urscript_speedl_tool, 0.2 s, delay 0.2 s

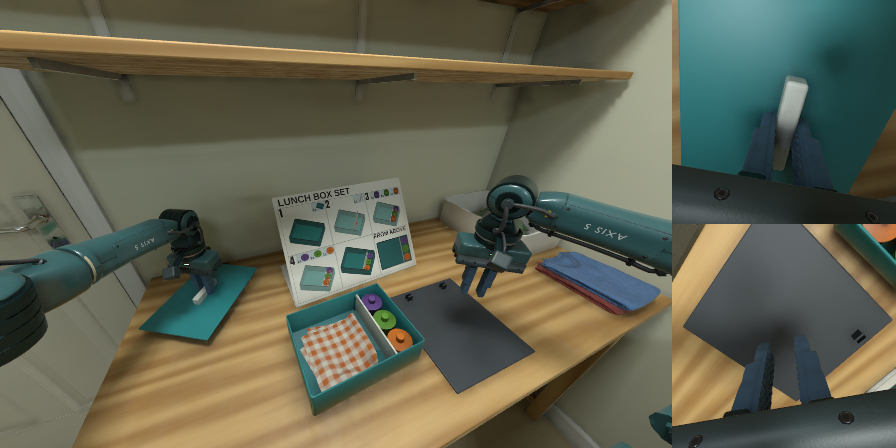R 289 352 343, -1 100 0, -97 -1 26, 20. L -355 457 444, 0 100 1, -99 -1 16, 15. Base. Camera 500, 0 50 87, 100 0 0

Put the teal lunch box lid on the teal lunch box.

speedl(in_tool([0.000, 0.000, 0.000, 0.00, 0.00, 0.00]), a=5) # right
rq_move(209) # right
speedl(in_tool([0.164, -0.109, -0.103, -0.03, 0.01, 0.21]), a=5) # left
rq_move(255) # left
set_base([0.000, 0.000, 0.00])
